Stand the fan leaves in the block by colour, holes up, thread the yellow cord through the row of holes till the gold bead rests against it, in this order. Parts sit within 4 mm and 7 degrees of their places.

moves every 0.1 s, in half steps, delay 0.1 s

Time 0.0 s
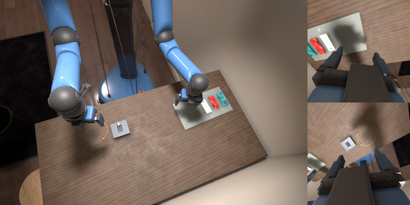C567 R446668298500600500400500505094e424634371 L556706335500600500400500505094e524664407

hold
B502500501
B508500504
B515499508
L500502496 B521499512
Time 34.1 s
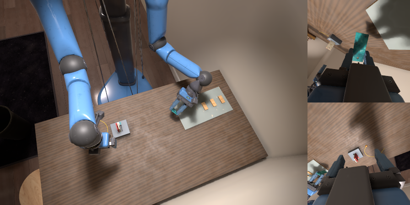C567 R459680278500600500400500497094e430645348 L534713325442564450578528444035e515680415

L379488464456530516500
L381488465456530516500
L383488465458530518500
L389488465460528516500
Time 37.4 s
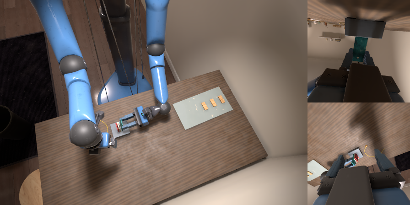C567 R459680278500600500400500497094e430645348 L471715309408516465534493406035e514679403

L495510493513500493500
L494510495511500495500
L496508498506500497500
L498508498
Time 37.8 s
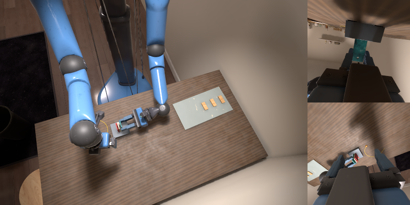C567 R459680278500600500400500497094e430645348 L470717308408523468533499406035e514679402

L498510500502500500500
hold
hold
R489502507488500497500 L498500500500500500513
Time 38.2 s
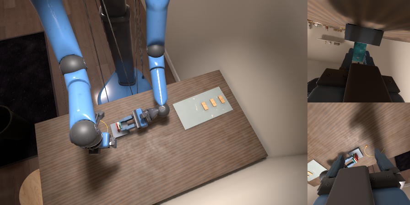C567 R459680278500600500400500497094e430645348 L470718307408524468533500406035e514679401

R476502518478502494500
R457504534474502494500
R443506547474504494500
R435508552478504498500 L502498502
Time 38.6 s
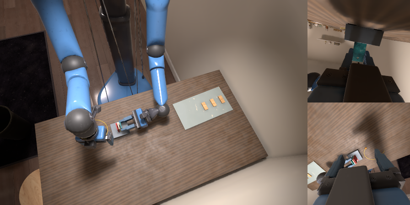C567 R452680283504599484400504497094e423660362 L470718307408524468533500406044e514679401

R433508554482504500500 L510492503
R433510554486504503500 L523484508
R430510556488504503500 L533472513
R430508558490504503500 L531458513494506497500
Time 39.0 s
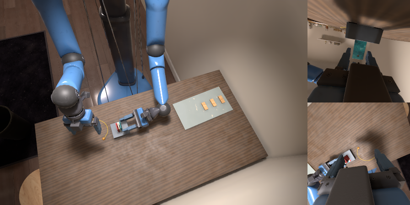C567 R437682295503596471400504500094e415672378 L474716309408524468533500406048e515679404

R430508558491506505500 L517450512488516495497
R433510554495506506500 L491454509479530488500
R433510552497506506500 L467464507470544481500
R431510552497506506500 L453472504466552479500
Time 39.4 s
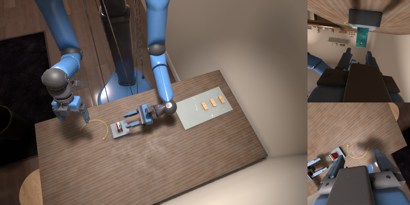C567 R422684308499594465400501504094e409677392 L475706311406527480517486402045e515678399

R431510554497504506500 L449480503464556476500
R430508556499504506500 L447488505462558476500
R430508558501506506500 L445496505460558476500
R430508558502506504500 L443500505460558474500
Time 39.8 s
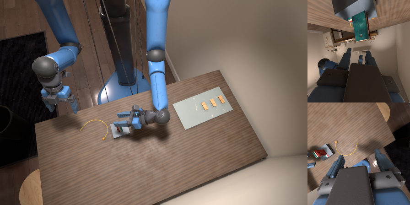C567 R407686320494593464400497507094e405680406 L463703312410542511471460413045e512674384

R430508558502506504500 L445504505460556474500
R430508556504506504500 L445512505460558476500
R432508556504506502500 L445518505462558476500
R437508552506506501500 L447526503462556476500
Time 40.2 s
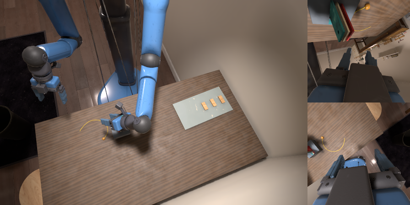C567 R392688332491593465401494511094e404680418 L451705313430564531431448450045e503668373

R441508547506506501500 L449532503460554476500
R456506536 L447536505460556476500
R472502523 L445538505460556474500
R487500511500502502500 L445540503460556474500
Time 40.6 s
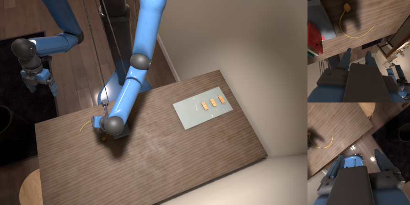C567 R381689342490594468401494514094e406680422 L439712314458584533411455500045e491663369

L445540503460558476500
R500500500 L445540505460558476500
L447538505460556476500
L453536504464548478500
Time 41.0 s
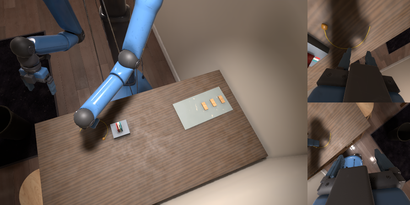C567 R380689342489594468401494515094e407680423 L427721315487598517416480550045e478660372

L462530502471540483500
L476524502483524490500
L490522501490510495500
L498516500
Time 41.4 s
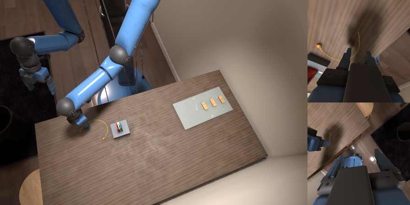C567 R379689342489594468401494515094e407680423 L420728316500600501431499572045e472659375

L500508500
hold
hold
hold
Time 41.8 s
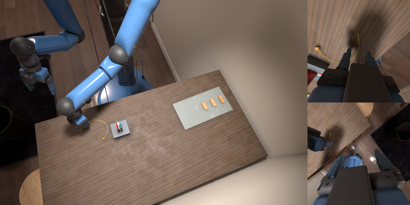C567 R380689342489594468401494515094e407680423 L420730316500600500431500572045e472659375

L502506500500500500477
L502512500
L502516498
L500520498502498500500
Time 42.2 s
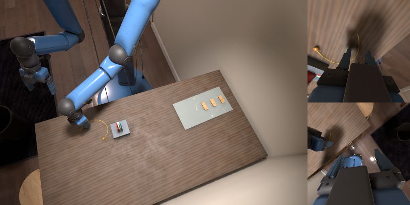C567 R380689342489594468401494515094e407680423 L420732315500600500431500572035e472658374

L500520500
L500516500
L500512500
L500508500
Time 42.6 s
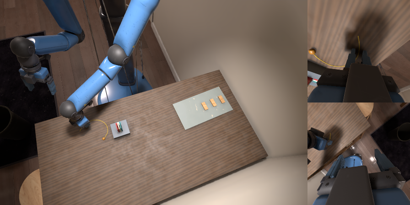C567 R380689342489594468401494515094e407680423 L420736315500600501430500572022e471657373

hold
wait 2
L500502500500500500478
hold
hold
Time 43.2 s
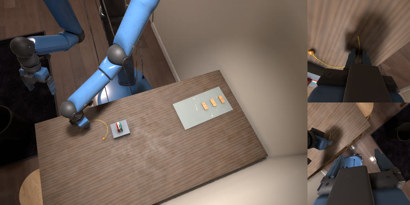C567 R380689342489594468401494515094e407680423 L420736315500600500430500572022e471657373

hold
hold
hold
hold
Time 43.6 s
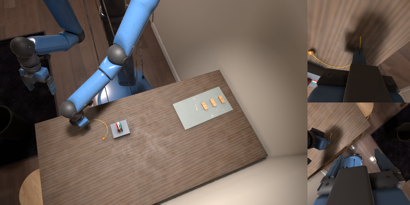C567 R380689342489594468401494515094e407680423 L420736315500600500430500572001e471657373

hold
L500498500
L500490500
L502478502
L506468505
L515460511498500502500
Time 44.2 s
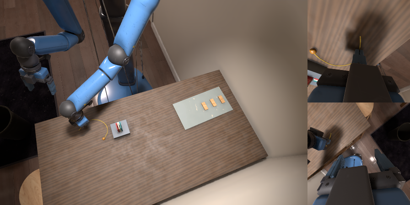C567 R379689342489594468401494515094e407680423 L420733316500600500430500572001e473659374

L524454518498502504500
L535450529498502504500
L545448536498502504500
L552448541498504504500
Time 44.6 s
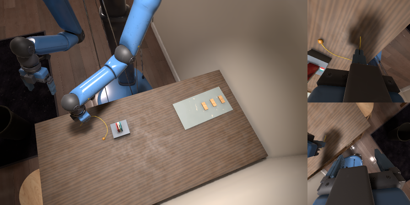C567 R380689342489594468401494515094e407680423 L426722320497600498431499572001e481668383

L554446543496504504500
L554446543496502502500
L554448541496502504500
L554450541495502506500
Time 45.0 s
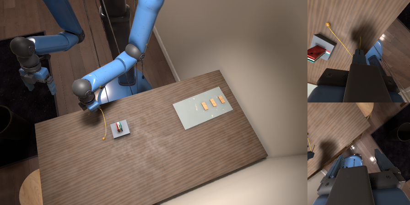C567 R380689342489594468401494515094e407680423 L438710330494600495433500574001e491675393

R502500498500500498460 L555450539493502505500
R515506495499506492460 L559454534489502509500
R531512489498514482460 L564462526487504511500
R552522481497522468500 L571470515487504509500
